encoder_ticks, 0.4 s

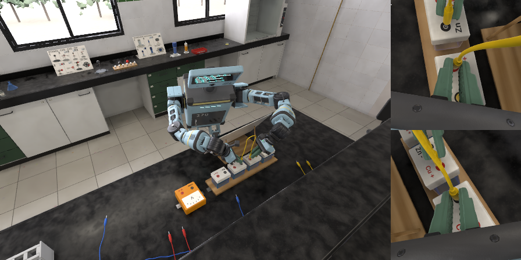R joints 115 6 -66 52 106 -75 -51, 637 70 126, -3 72 -70, 100 6 2, 10. L joints 139 37 -110 73 141 -68 -63, 612 153 125, 0 -62 -78, -100 -1 1, 10. Torso joints 376. Base. Camera 1342 -262 956, -77 9 -63, 15 99 -3
3358,2114,1302,2634,3253,1191,1465,10,3631,2464,796,2880,3658,1276,1326,10,376,0,0,2048

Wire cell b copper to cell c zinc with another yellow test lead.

3353,2115,1300,2636,3250,1192,1463,0,3629,2462,795,2880,3657,1277,1326,1,376,0,0,2048
